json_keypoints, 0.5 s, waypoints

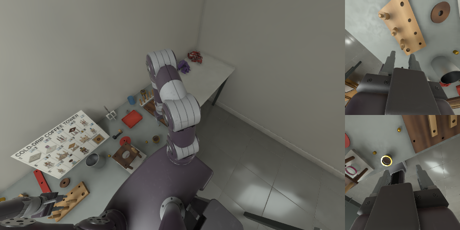R 310 -305 241, 0 1 -100, -24 -97 -1, 70. L 403 413 145, 0 -1 -100, 73 -68 0, 39. Base. Head -48 58. Camera -11 -49 962, 36 -39 -85, -74 -67 0
{"right": {"points": [309.4, -306.3, 360.8, 320.7, -261.4, 241.2, 298.9, -349.1, 240.3]}, "left": {"points": [402.5, 413.6, 265.1, 423.9, 392.9, 145.2, 381.1, 432.8, 144.9]}, "base": [0.0, 0.0, 0.000], "head": [-0.832, 1.012]}

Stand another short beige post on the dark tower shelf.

{"right": {"points": [309.4, -307.0, 360.5, 320.6, -262.1, 240.9, 298.9, -349.8, 240.1]}, "left": {"points": [405.4, 418.3, 175.1, 427.3, 399.2, 55.1, 384.5, 439.1, 55.2]}, "base": [0.0, 0.2, 0.000]}
